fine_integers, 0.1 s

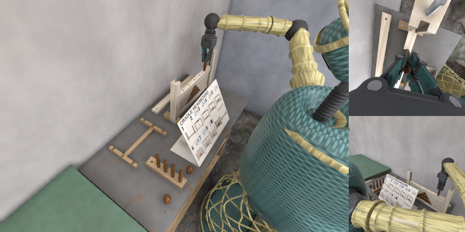R 684 -394 286, 0 0 -100, -100 -8 0, 10. Base. Camera 163 591 919, 42 -53 -74, -78 -63 2
68358,-39418,28635,-23040,21351,-54,1008,0,0,0

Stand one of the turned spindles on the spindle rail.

68375,-39390,28586,-23061,21320,-58,3425,3,3,0
